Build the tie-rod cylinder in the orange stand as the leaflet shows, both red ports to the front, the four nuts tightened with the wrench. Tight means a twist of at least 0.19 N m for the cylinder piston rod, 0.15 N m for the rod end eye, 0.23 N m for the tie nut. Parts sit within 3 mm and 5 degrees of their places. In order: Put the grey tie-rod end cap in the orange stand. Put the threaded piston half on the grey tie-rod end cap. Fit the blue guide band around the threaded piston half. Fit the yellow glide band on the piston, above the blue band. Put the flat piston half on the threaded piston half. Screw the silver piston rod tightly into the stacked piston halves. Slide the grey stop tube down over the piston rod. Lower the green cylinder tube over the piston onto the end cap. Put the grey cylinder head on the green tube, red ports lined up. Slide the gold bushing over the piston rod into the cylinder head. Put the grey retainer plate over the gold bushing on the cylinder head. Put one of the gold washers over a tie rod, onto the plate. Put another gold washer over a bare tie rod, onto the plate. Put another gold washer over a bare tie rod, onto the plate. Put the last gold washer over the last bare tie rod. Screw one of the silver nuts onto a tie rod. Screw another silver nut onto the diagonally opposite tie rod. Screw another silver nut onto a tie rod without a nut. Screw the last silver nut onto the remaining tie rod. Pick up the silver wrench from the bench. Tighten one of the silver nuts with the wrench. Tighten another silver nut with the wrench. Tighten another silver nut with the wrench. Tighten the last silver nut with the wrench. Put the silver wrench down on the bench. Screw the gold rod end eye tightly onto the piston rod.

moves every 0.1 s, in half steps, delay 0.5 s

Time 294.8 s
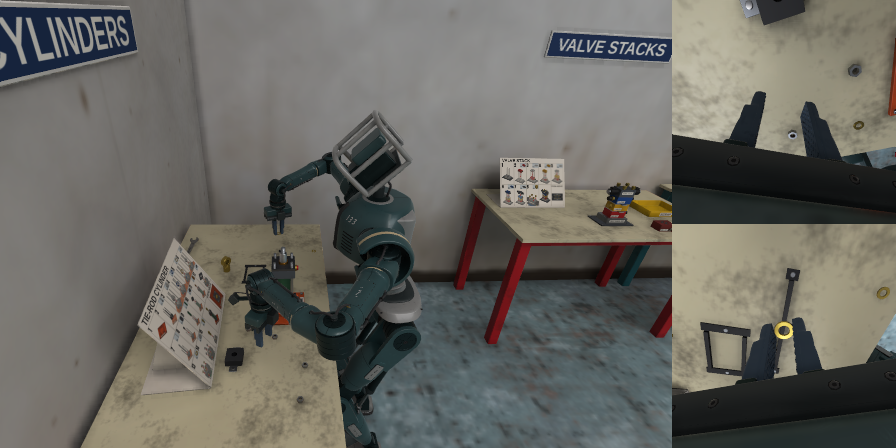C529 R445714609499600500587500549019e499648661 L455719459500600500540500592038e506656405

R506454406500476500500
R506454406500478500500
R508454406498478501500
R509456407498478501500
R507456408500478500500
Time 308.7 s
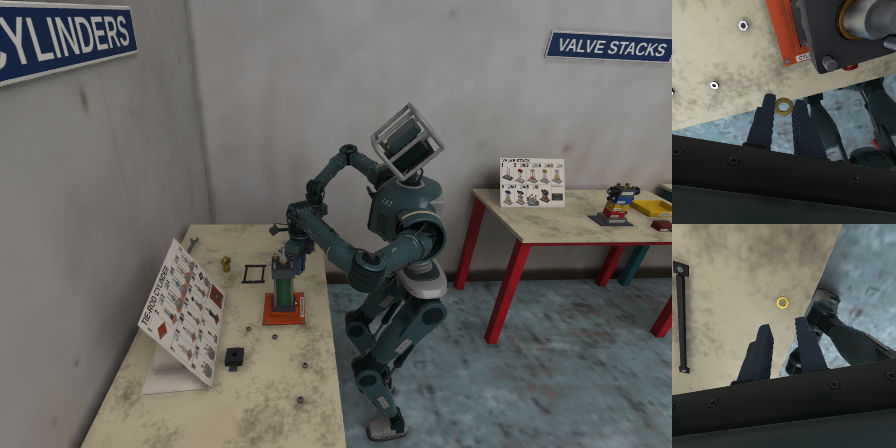C529 R483719626500600501581500559025e521647688 L477685506500600500541500591019e524643447

L498524501
hold
hold
hold
L503506497503500501500
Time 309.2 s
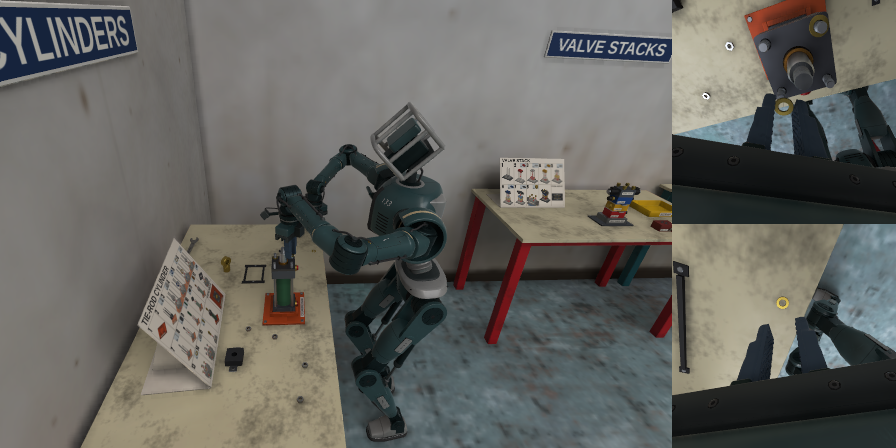C529 R483719626500600501581500559025e521647688 L469682518500600500541500591019e513639459

L506512493
hold
L502502499
hold
hold
L499504498
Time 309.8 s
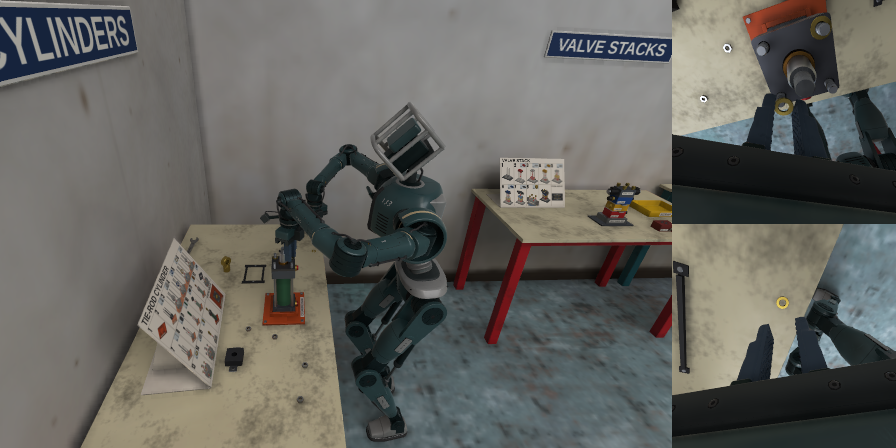C529 R483719626500600500581500559025e521647688 L469684517499600501541500591019e514641457

L499508498498500501500
L502510499
L500510500
L500512500
L500514500
L500520500
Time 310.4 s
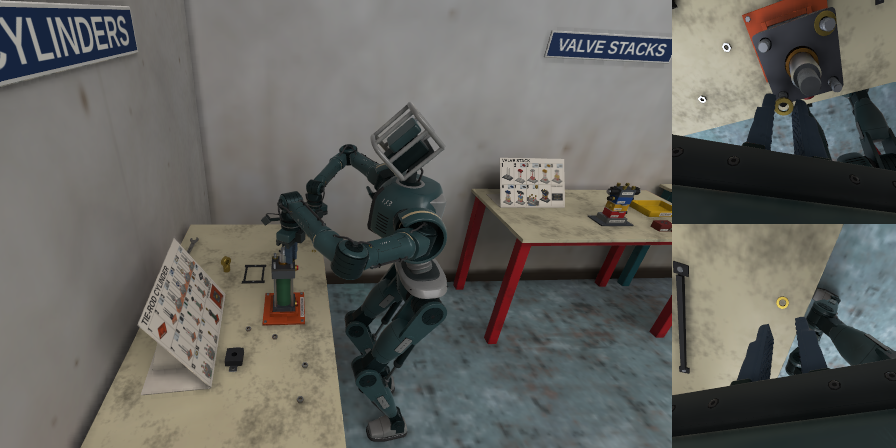C529 R483719626500600500581500559025e521647688 L469685517499600501541500591019e514641457

L500524500
L500518500
hold
hold
L500502500500500500506
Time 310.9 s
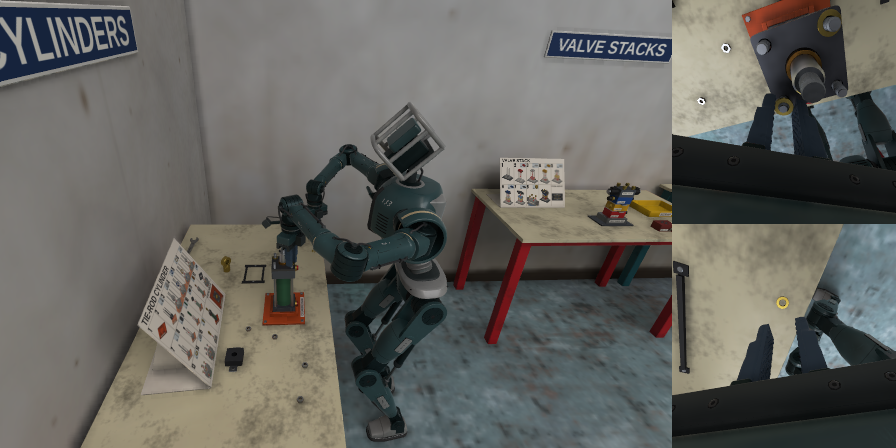C529 R483719626500600500581500559025e521647688 L470689517499600500541500591019e514643456

hold
hold
hold
hold
hold
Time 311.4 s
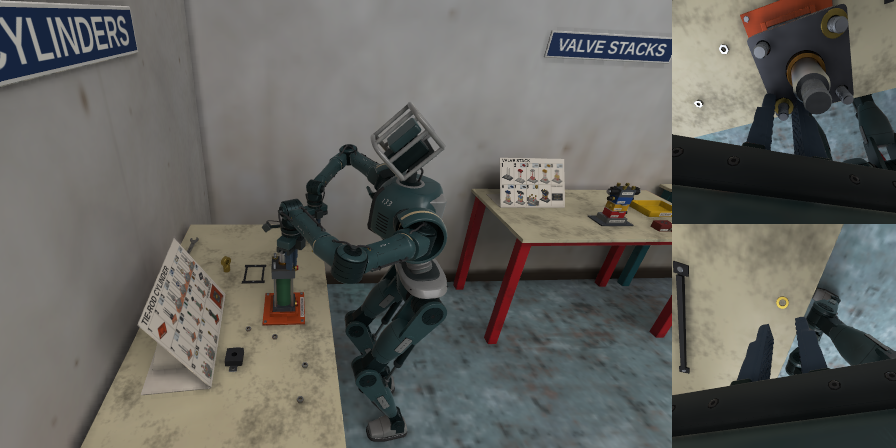C529 R483719626500600500581500559025e521647688 L470691517499600500541500591020e514644456

R501522502500500500511 L500476500
R501546502 L500452496500498500500
R501560502 L505444470500482500500e520470485
R500562500500498500500 L510454442500464500500
R500554500 L514470420500456500500
R500540500 L518490408500454500500
R502520499 L518510408500452500500
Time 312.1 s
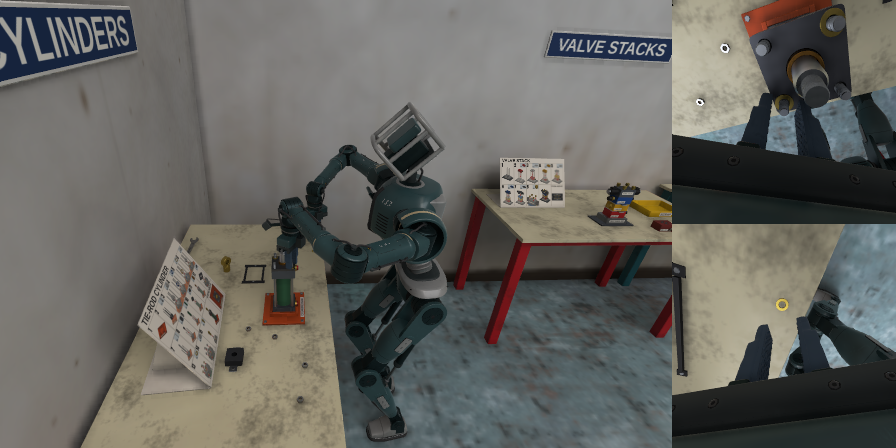C529 R484722626500600501581499559032e520648688 L470688517499600500540500591025e514643456

R500506500 L518528410499452498500
L516544415499454498500e557520461
L515554418499454498500e557522465
L513560423500452500500e553522471
L515564427500452500500
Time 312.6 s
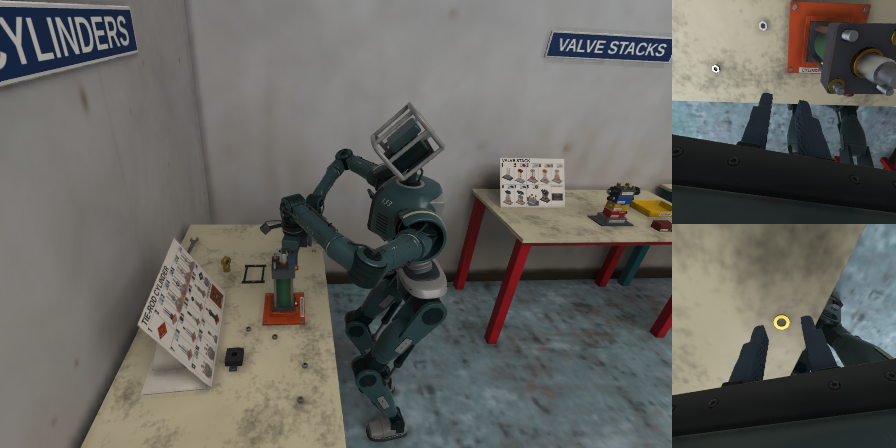C529 R483736626500600501580499560036e517653686 L474681495498600500501500600025e528641444

L514566429499454498500
L513566434499456498500
L512556445498462501500
L508542458498470501500
L503524477500484500500
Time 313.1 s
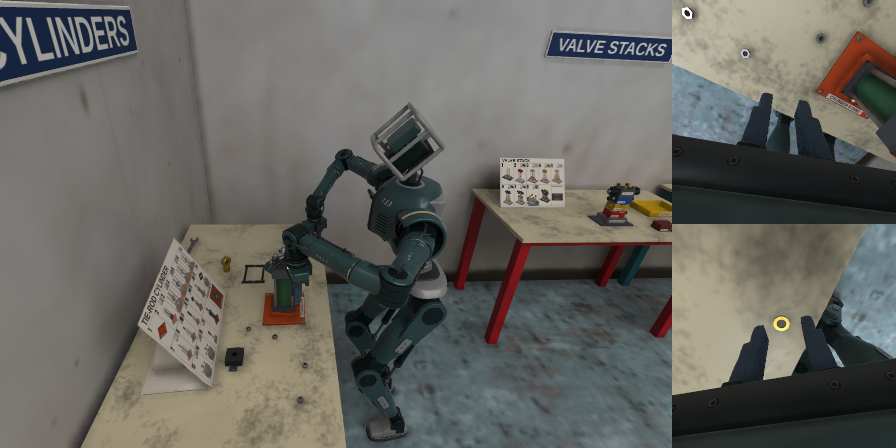C529 R483736626500600501580499560036e517653686 L478696473499600500457499590025e544647435

hold
hold
hold
hold
hold
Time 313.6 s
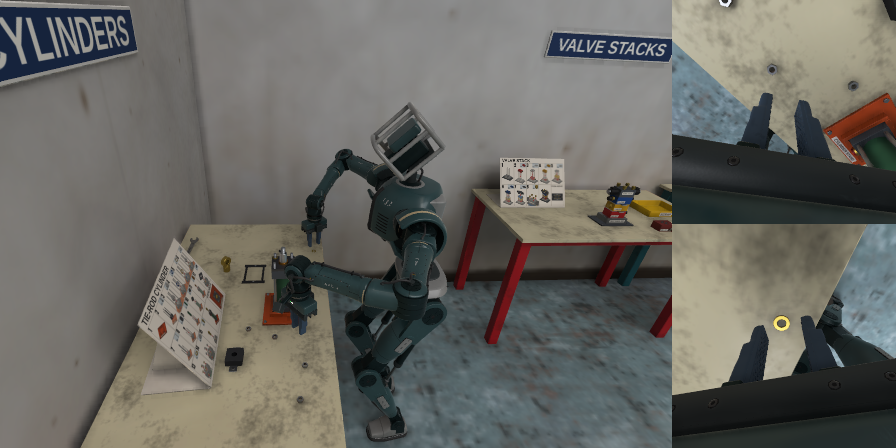C529 R483736626500600501580499560036e517653686 L481709460500600500431500572025e551652433

hold
R499500498
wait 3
R500518496498500501500
R501536491498502501500
R501538491
R500530496498500501500e487506490
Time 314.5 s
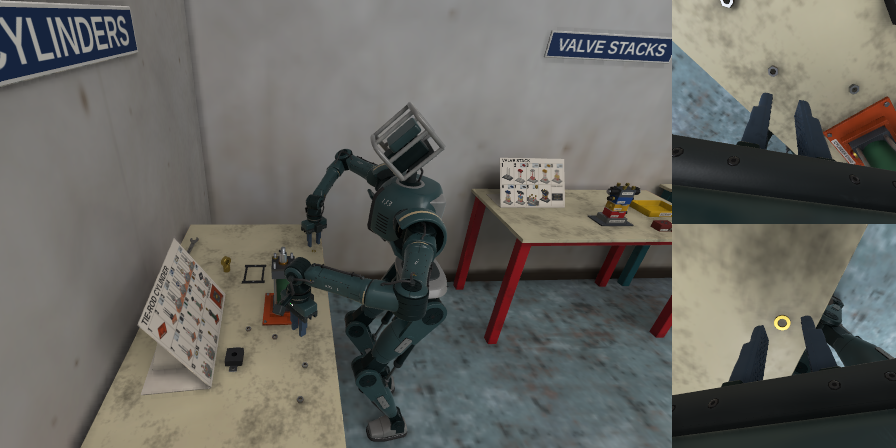C529 R483736626500600501580499560036e517653686 L481709460500600500431500572025e551652433

R500516500
R500504500
hold
hold
R500504500500500500497
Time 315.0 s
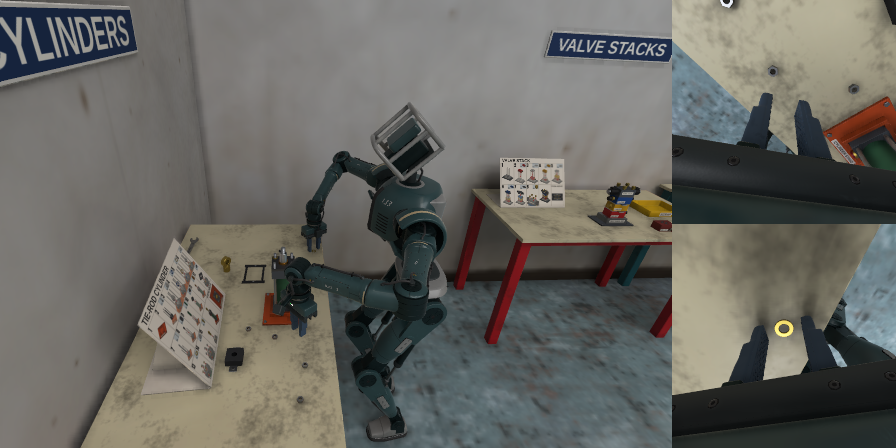C529 R483743624500600500581500559036e514655685 L481709460500600500431500572025e551652433

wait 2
R500504500500500500497
hold
R500504500498500501497
hold
R500504500499500498497
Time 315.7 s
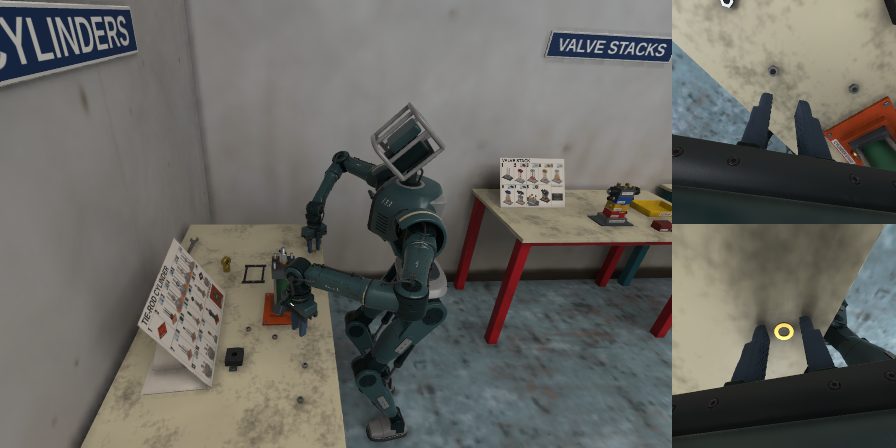C529 R483744624500600500581500559033e514655684 L481709460500600500431500572025e551652433

hold
R499504498500498500497
hold
R500504500498500501497
hold
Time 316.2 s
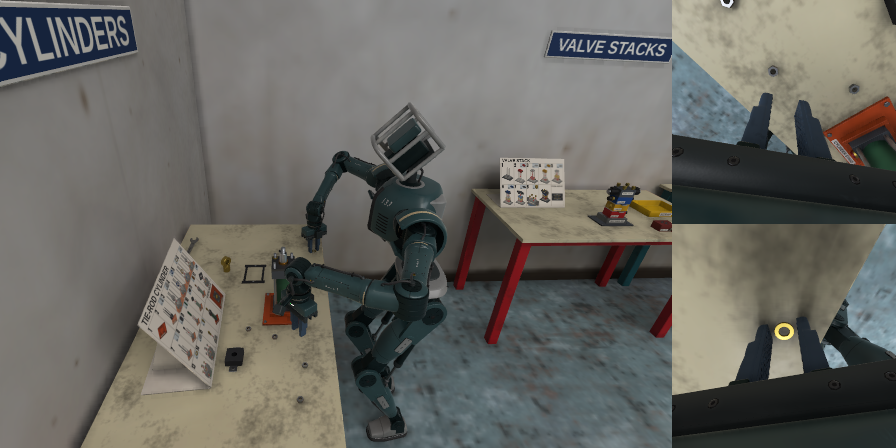C529 R483744625500600500581500559024e514655684 L481709460500600500431500572025e551652433

R500504500500500500497
hold
hold
hold
hold
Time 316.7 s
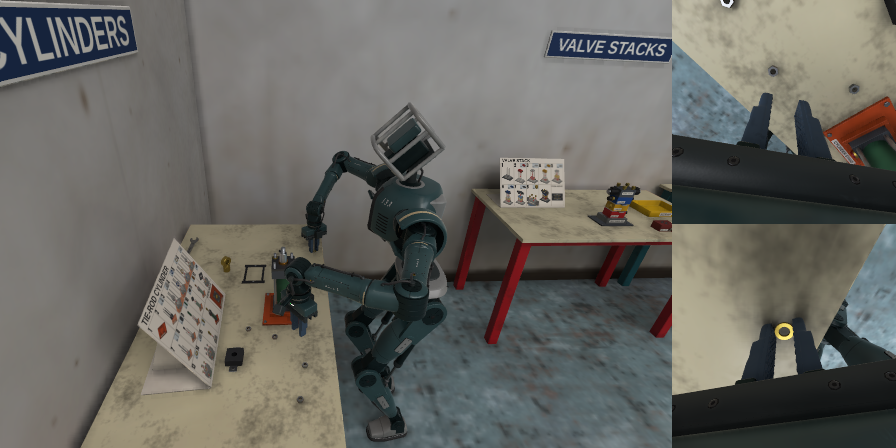C529 R483744624500600499581501559019e514655684 L481709460500600500431500572025e551652433

R500486500
R500468500
R499450498
R500444500
R498450501
R498460501
R500478500
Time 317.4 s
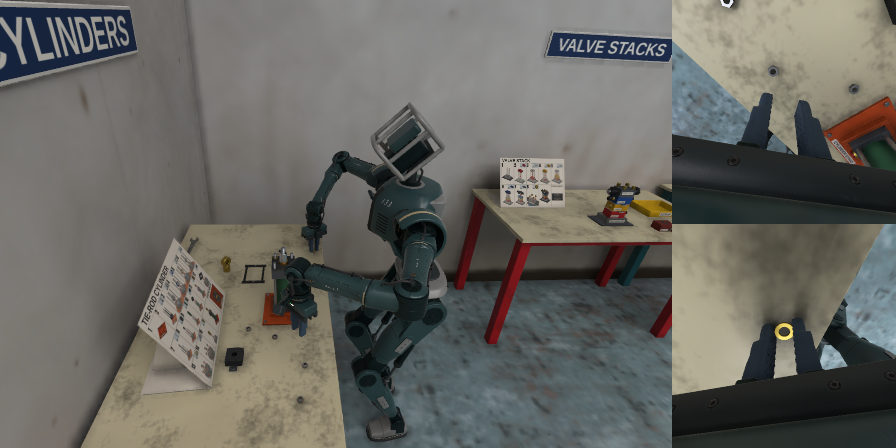C529 R483742624500600500581500559019e515654685 L481709460500600500431500572025e551652433

hold
R500500500
hold
B501500501
B504498509
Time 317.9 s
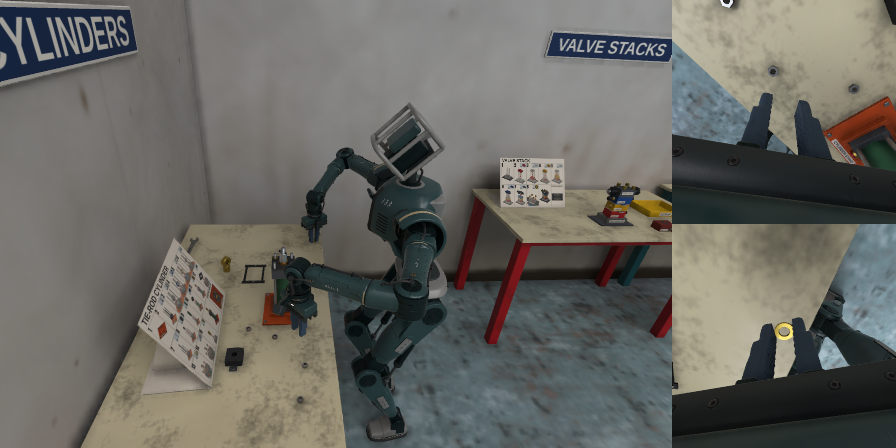C529 R483729624499600499581501559019e518651687 L481709460500600500431500572025e551652433

B511494523
B519489540
B525486553
B529484562
B532483567
B532482567
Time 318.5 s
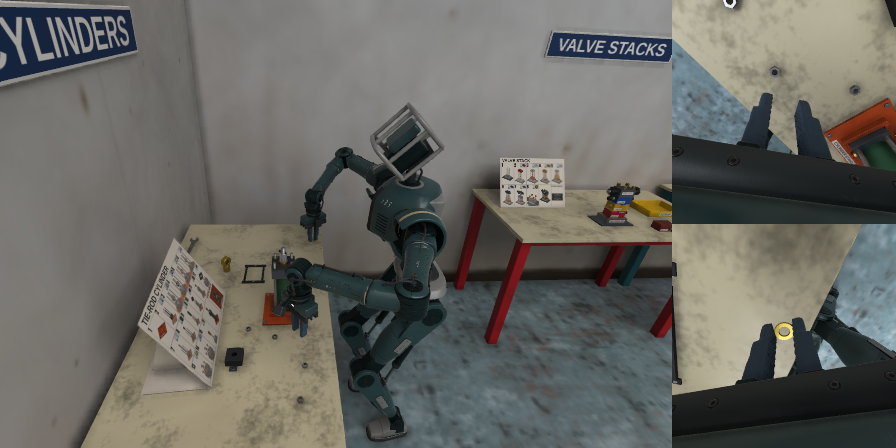C529 R481729623500600499580501561019e516651687 L482709458500600500430500571025e552652433

B529484561
B524487552
B518490540
B511494524
hold
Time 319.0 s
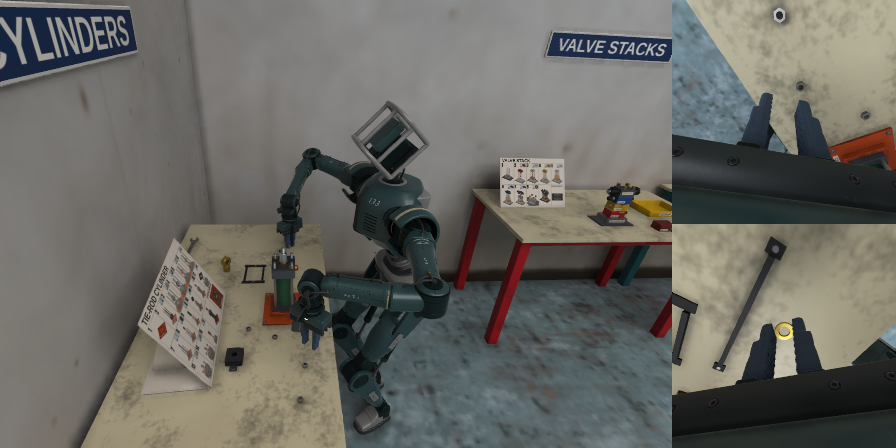C529 R454729606500600499564501577019e478651677 L492709446500600500416500554025e565652436

hold
hold
hold
hold
R502468495500482500500
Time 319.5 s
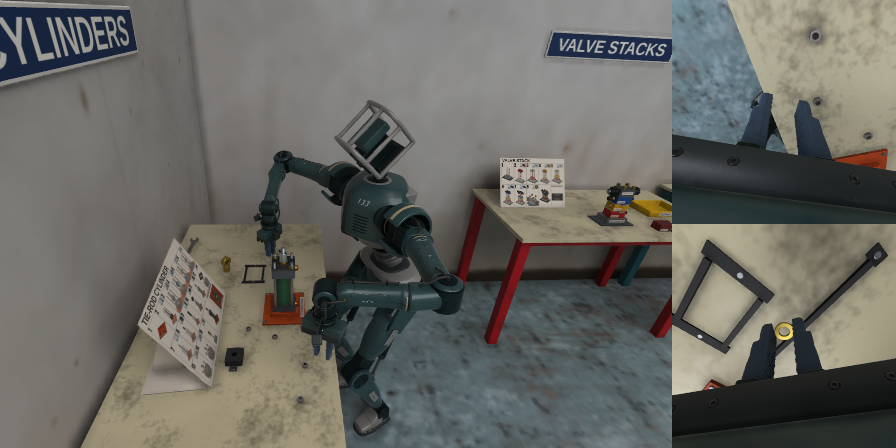C529 R438729591500600499552500586019e447651662 L500709438500600500409500540025e575652440

R506436484500462500500
R515420468500452500500
R521418452500446500500
R527424441500442500500
R532430432500442500500e470456434
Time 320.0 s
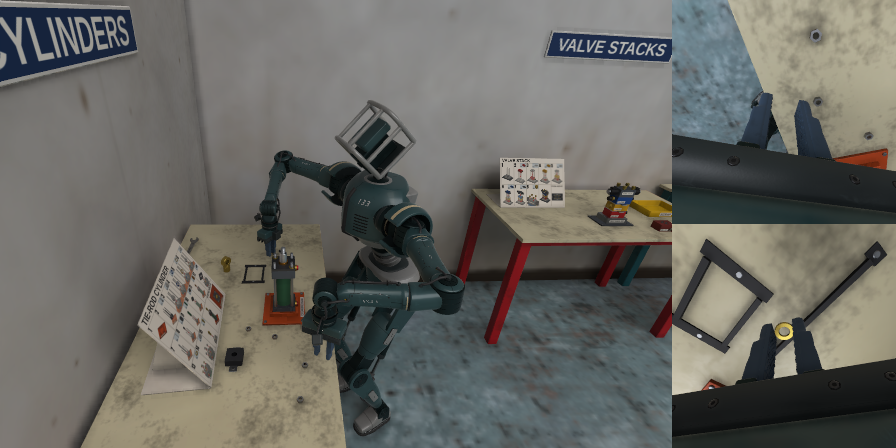C529 R439726591500600499547500588019e447650663 L500709438500600500409500541025e575652440

R534436427500442500500e472454427
R535442423500444500500e474460418
R536446420500444500500e478466412
R538450419499442498500e484468411
R538452419499442498500
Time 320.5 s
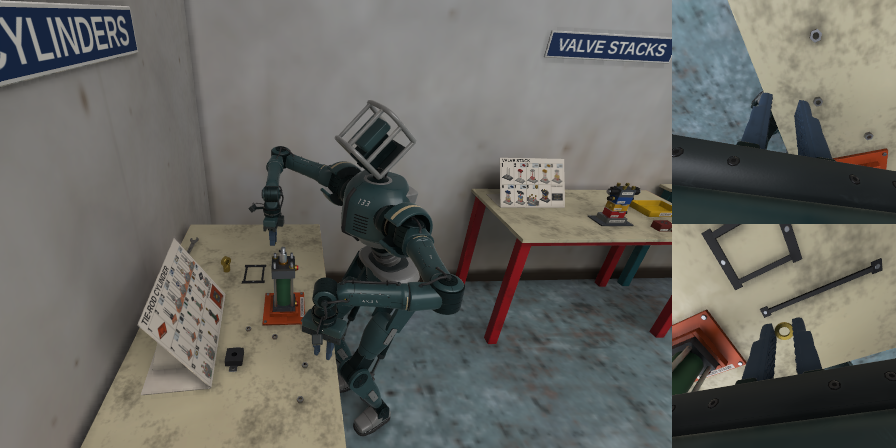C529 R446705577500600500498500600019e442641652 L500709438500600500409500541025e575652440

R537450417498444501500
R539452416498444501500
R539458416500444500500
R537470422499446498500
R532486432497454499500
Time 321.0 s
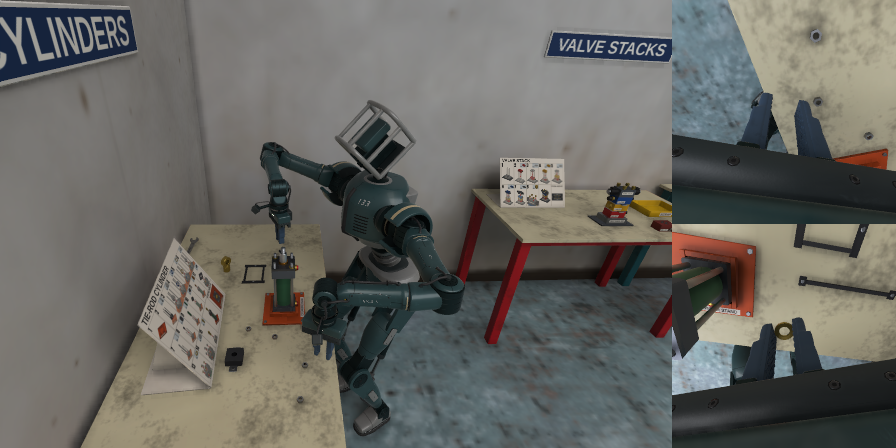C529 R456690555500600500445500584019e437631628 L500709438500600500409500541025e575652440

R519510457498470501500
R506526484498488501500
R501522497
R500508500500500500500
hold
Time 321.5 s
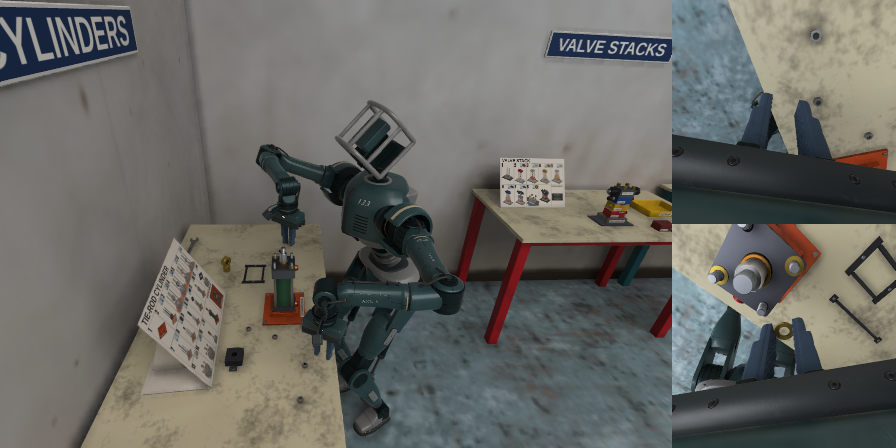C529 R467680534500600500411500546019e439627604 L500709438500600500409500541025e575652440

R500500500500500500500
hold
hold
hold
R501500502
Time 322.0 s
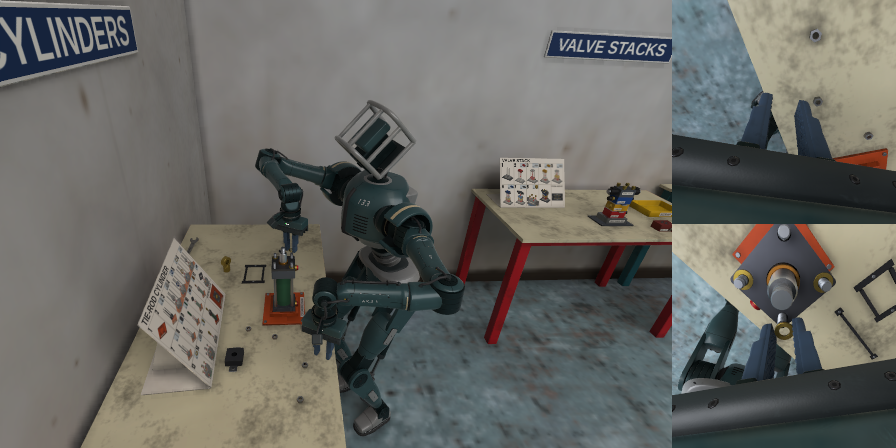C529 R468684531500600500409500541019e439629601 L500709438500600500409500541025e575652440

hold
hold
hold
R500504496
R500506494
R500504496
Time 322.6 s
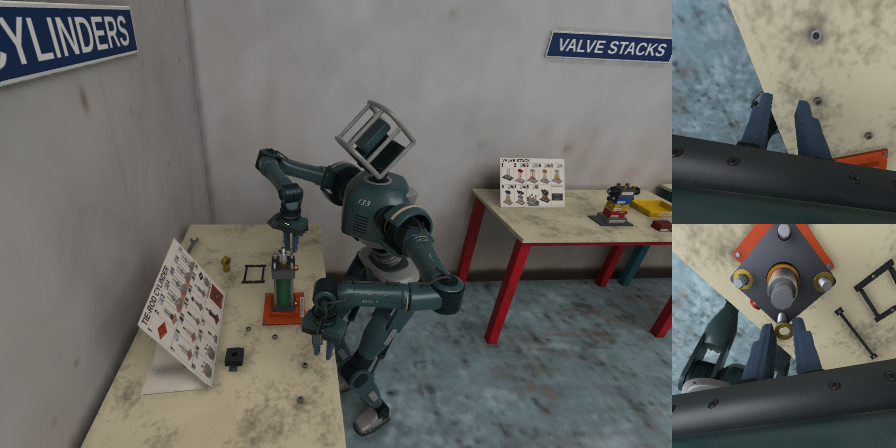C529 R468684532500600500409500541019e439629601 L500709438500600500409500541025e575652440

hold
hold
R502504499
R502508499
R500508500
R500508500
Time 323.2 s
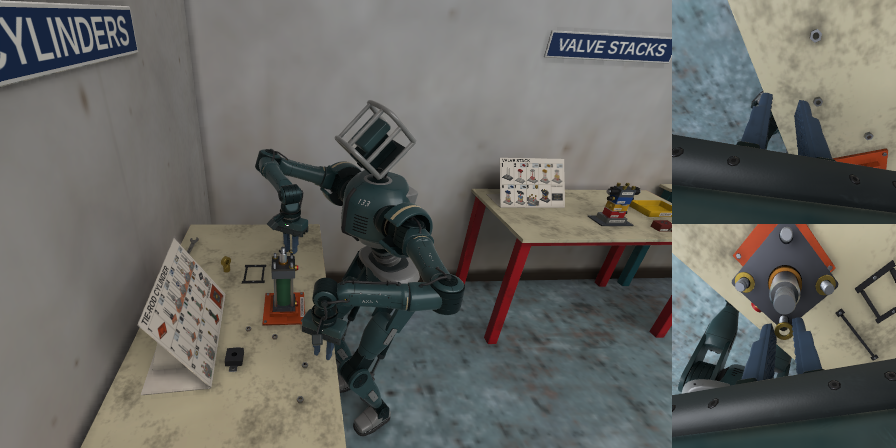C529 R468685531500600500409500541019e439630600 L500709438500600500409500541025e575652440

R500512500
R500514500
R500520500
R500524500e499504498
R501516502
hold
